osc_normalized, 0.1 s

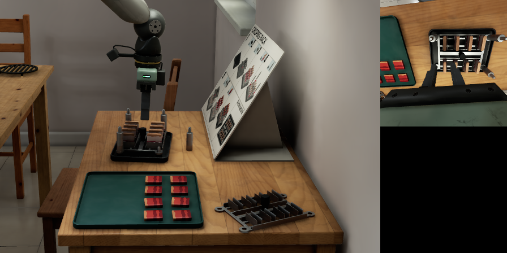R 573 116 116, -5 -3 -100, 1 100 -3, 30. Base. Camera 600 -1338 564, 6 95 -31, 100 -5 2

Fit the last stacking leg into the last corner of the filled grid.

[0.126, 0.047, -0.022, 0.011, -0.015, 0.007, 0.46, 0.000, 0.000, 0.000]
